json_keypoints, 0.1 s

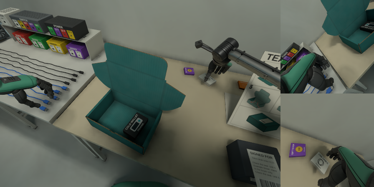R 634 -364 844, 1 0 -100, 71 -71 1, 79, tips 15 0 124, 21 94 126, 4 94 125, -13 94 121, -27 95 107. L 426 364 903, 7 -4 -100, -82 57 -8, 35, tips 15 -22 124, 21 -72 125, 4 -72 125, -13 -73 121, -28 -74 109. Base. Head 0 42. Camera 142 0 1279, 64 0 -77, 0 -100 0
{"right": {"points": [632.9, -364.2, 963.8, 598.7, -329.3, 843.5, 668.8, -399.5, 844.0], "thumb": [14.6, -0.2, 124.1], "index": [21.0, 94.0, 125.8], "middle": [3.9, 93.9, 125.4], "ring": [-12.8, 94.4, 121.4], "little": [-27.3, 95.0, 107.0]}, "left": {"points": [418.3, 368.5, 1022.4, 403.7, 379.5, 900.7, 448.9, 348.2, 904.9], "thumb": [15.2, -21.7, 124.1], "index": [20.9, -71.7, 125.1], "middle": [4.3, -72.0, 124.9], "ring": [-12.5, -72.8, 121.2], "little": [-27.7, -74.4, 109.4]}, "base": [0.0, 0.0, 0.000], "head": [0.000, 0.734]}

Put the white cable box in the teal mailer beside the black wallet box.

{"right": {"points": [656.2, -370.0, 956.4, 629.3, -330.0, 835.8, 686.8, -410.8, 836.9], "index": [21.0, 94.1, 125.8], "middle": [3.9, 93.5, 125.4], "ring": [-12.8, 94.3, 121.3]}, "left": {"points": [418.3, 368.8, 1022.3, 403.9, 379.6, 900.5, 448.9, 348.5, 904.7], "thumb": [15.3, -21.6, 124.1], "index": [21.1, -71.2, 124.9], "middle": [4.4, -71.5, 125.1], "ring": [-12.6, -72.8, 121.3], "little": [-27.7, -74.2, 109.4]}, "head": [0.002, 0.734]}
